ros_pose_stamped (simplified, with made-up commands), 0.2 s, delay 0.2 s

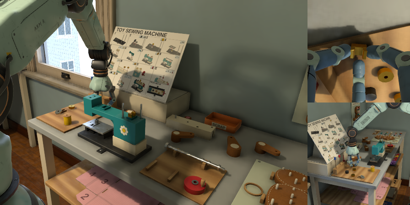R 527 295 20, 0 0 -100, -72 69 0, 19, tips 0 -20 146, 15 11 146, -12 7 144. Base. Camera -125 -429 435, 76 53 -37, 58 -81 5
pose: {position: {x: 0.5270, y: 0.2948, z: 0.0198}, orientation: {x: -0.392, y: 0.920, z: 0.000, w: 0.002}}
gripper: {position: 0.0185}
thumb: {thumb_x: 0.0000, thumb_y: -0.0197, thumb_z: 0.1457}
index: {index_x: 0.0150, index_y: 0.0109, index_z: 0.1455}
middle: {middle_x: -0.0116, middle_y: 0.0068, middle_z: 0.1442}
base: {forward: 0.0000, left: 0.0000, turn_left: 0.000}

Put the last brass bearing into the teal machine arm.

pose: {position: {x: 0.5273, y: 0.2948, z: 0.0387}, orientation: {x: -0.392, y: 0.920, z: 0.000, w: 0.002}}
gripper: {position: 0.0030}
thumb: {thumb_x: 0.0000, thumb_y: -0.0150, thumb_z: 0.1439}
index: {index_x: 0.0117, index_y: 0.0055, index_z: 0.1437}
middle: {middle_x: -0.0104, middle_y: 0.0058, middle_z: 0.1438}
base: {forward: 0.0002, left: -0.0002, turn_left: 0.000}
